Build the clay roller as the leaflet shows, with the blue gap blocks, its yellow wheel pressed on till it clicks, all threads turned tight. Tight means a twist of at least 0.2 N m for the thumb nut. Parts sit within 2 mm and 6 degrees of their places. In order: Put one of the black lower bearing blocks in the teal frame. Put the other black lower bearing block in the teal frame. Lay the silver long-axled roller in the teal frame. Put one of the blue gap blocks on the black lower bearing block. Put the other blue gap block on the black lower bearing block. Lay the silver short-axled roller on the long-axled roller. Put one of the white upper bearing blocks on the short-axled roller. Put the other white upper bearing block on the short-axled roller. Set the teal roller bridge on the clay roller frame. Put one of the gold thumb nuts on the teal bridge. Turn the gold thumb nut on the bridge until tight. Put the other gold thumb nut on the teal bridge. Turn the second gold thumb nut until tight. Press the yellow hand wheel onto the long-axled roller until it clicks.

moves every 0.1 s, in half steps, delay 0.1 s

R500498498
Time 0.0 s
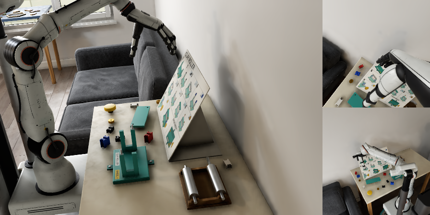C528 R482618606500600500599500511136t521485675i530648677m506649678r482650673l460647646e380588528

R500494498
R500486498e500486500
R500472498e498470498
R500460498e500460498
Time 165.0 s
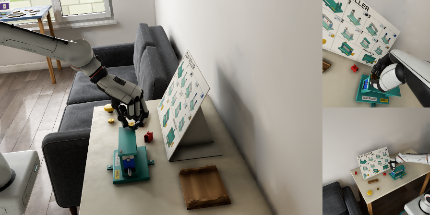C528 R463654519501600500599499484019t522545677i534586679m509585678r486557594l470555584e337553488

Rt503532488i497484494m499487493r500500496l501500496
Rt503535486i497482493m499485493r500500496l501501496
R500498498500502500500t504534487m499486494r500500496l501501496
R500500500500516500500t503527491i497485495m499490496r500500496
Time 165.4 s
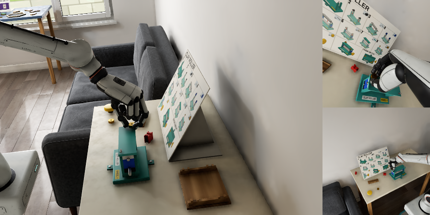C528 R462654519501600500599499484015t522549676i535585678m509584677r486557589l470556580e337553488

R500500500500530500500t503525491i497486495m500491496r500501496l500501497
R500502500500536500500t504528490i496484495m500491496r500501496l500501497
R502504500500538500500t505531488i496483494m500489495r500501496l500501497
R502504500498538500500t506533487i496482493m499488494r499501496l500501497
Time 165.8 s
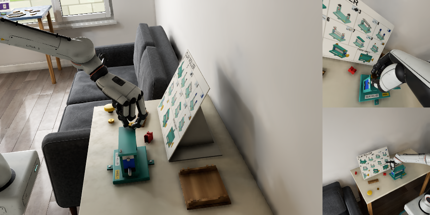C528 R462654519501600501593499463013t519549676i535584678m509583677r486558584l470558576e340553489

R502502498498538500500t508533487r499501497l500501497
R500502498498538500500i496484494r499502497l500501498
R499502496498538500500
R501502496498538500500
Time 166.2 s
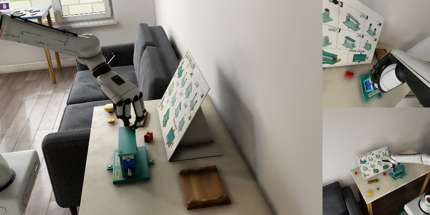C528 R463654520501600500578499438012t518550676i535583678m508583676r486560580l469559572e346553492

R501502496500538502500
R501502496500540502500t510533487i496483494m500488495r500502499
R501502496498540502500
R501502496498538502500
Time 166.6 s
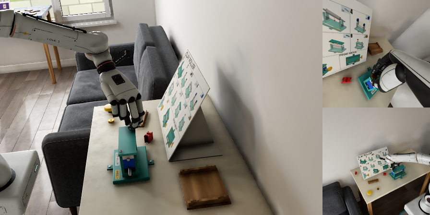C528 R463654520501600500557499418013t518549676i534583678m508583676r486561579l469559572e353554496

R501502496500538502500
R499502496500538500500
R499502496498538500500
R501502496498538502500t511533487
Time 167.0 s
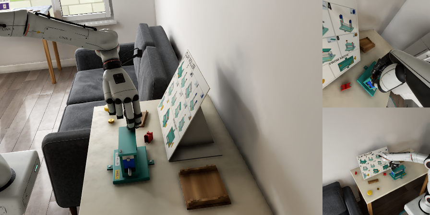C528 R463654520501600500531499405013t518549676i534583678m508583676r486561579l469559572e361557501

R501502496500540502500
R499502496500538502500
R499502496500538502500
R499502496500540502500t513533487m500486494
